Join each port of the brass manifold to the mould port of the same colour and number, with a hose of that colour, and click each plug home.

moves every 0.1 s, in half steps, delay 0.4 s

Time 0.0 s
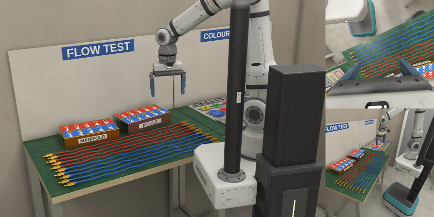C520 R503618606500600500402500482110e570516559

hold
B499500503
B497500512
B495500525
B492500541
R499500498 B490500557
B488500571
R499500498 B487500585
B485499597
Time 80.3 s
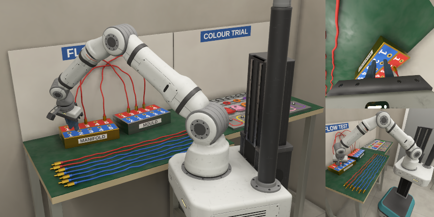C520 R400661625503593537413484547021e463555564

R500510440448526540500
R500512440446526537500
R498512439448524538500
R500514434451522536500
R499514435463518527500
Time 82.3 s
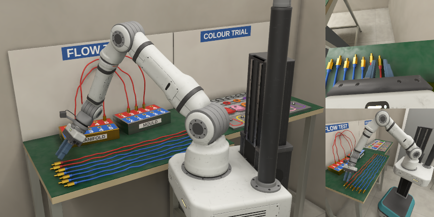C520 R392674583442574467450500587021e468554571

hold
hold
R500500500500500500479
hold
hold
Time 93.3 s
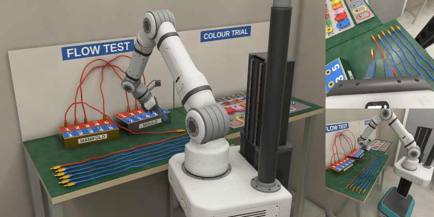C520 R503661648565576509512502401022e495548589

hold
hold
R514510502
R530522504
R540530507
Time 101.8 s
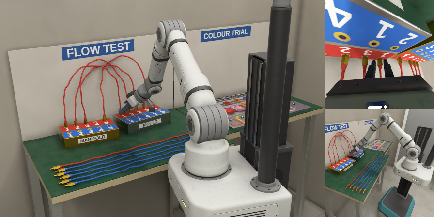C520 R448663680431566532458500409022e506557602

R591496471501474442500
R585506476503472437500
R581510477503472437500
R580512480503472437500
R580512480503472437500
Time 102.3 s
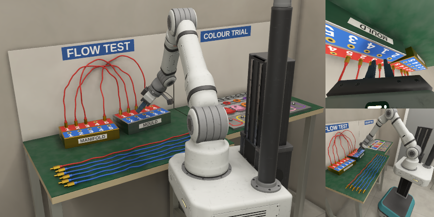C520 R471658670445580525470509405022e516546595

R582512479503472437500
R583512477503472435500
R582512479503472435500
R581512479503472435500
R581514479503470435500
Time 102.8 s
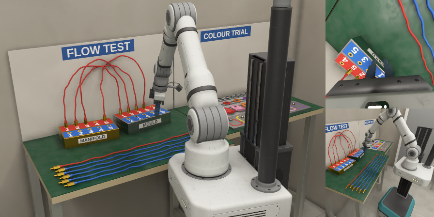C520 R492661664491598519502519402022e515540589

R581514477503472437500
R584514475503474443500
R581514477504480455500
R567514481503488474500
R547510486
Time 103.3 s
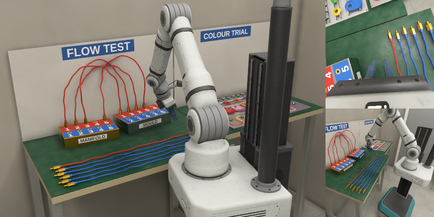C520 R514664658540588525536510407022e510541588

R525504492
hold
hold
hold
hold
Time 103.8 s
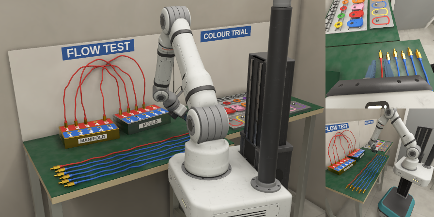C520 R531667653558574532548500412022e510543591

R512510508
R525520515
R534526520
R535526518
R527528514
R516530509
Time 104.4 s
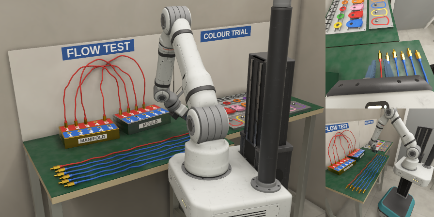C520 R532668653558574532548500412022e510544592

R507528504
R501520502
R499512502
R497504503
R497506503
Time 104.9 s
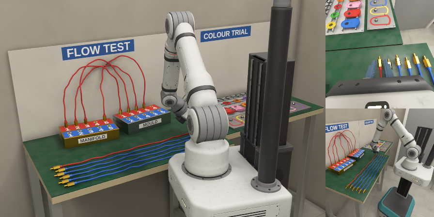C520 R539675657558574532548500412022e514549598

R498512501
hold
R500504500
hold
hold
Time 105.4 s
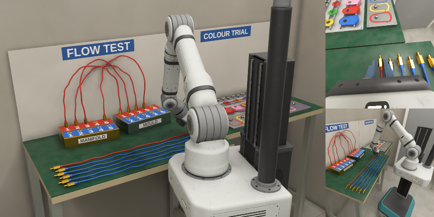C520 R539679658558574532548500412022e514552600

R500502500500500500479
hold
hold
hold
hold
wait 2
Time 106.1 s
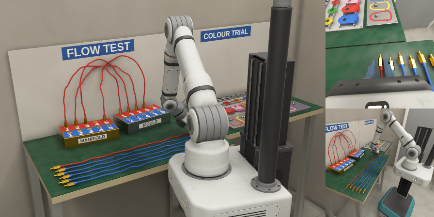C520 R539680658558574533548500413021e513553601

hold
R497490503
R491472512
R480450526497504510500
R469434539493508527500
R459434551488512544500
R455448558485514554500
R452462563484514558500
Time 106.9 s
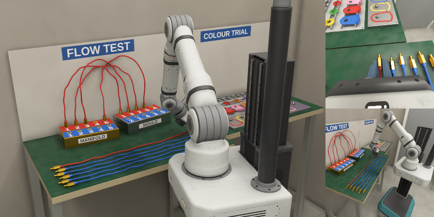C520 R538678660558574533548500413015e513552600

R449472567486514560500
R449476567485516562500
R449480567483516562500
R448480569485514562500
R449482567485516562500
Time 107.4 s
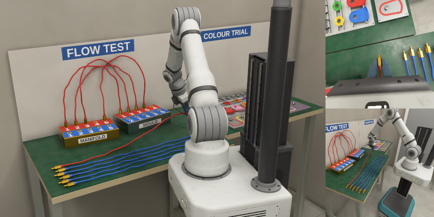C520 R528664672529594519537507407015e521545595

R451482565483516564500
R449486565483516564500
R446488562483516564500
R437492557483516562500
R425500548486514552500
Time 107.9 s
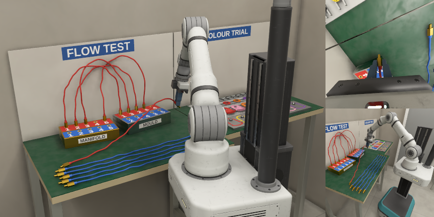C520 R514657690477597505519510402015e530556606

R410512531490510535500
R407520514495504517500
R423522502
R451520499498502501500
R478510498
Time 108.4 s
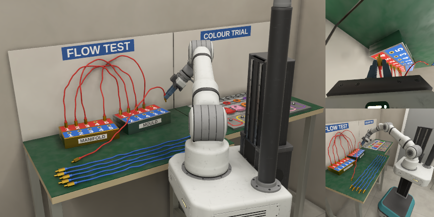C520 R499654706431573500503502400015e535581619

hold
hold
R502506499499500504500
R504510499
R504512499499500504500
